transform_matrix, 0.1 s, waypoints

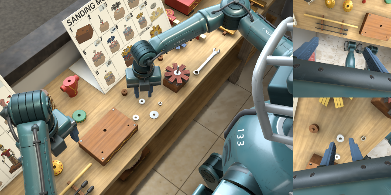R 482 -44 51, -1 0 -100, -70 -71 1, 33. L 442 332 254, 0 0 -100, 0 -100 0, 110. Base. Camera 93 438 952, 34 -44 -83, -77 -63 2
right matrix: 0.714 -0.700 -0.006 0.482 -0.700 -0.714 -0.005 -0.044 -0.001 0.007 -1.000 0.051; gripper: 0.033
left matrix: 1.000 0.000 0.000 0.442 0.000 -1.000 0.001 0.332 0.000 -0.001 -1.000 0.254; gripper: 0.110
base: 0.000 0.000 0.000

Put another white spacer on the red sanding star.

right matrix: 0.715 -0.699 -0.001 0.483 -0.699 -0.715 -0.001 -0.039 0.000 0.001 -1.000 0.043
left matrix: 1.000 0.000 0.000 0.441 0.000 -1.000 0.000 0.332 0.000 0.000 -1.000 0.254
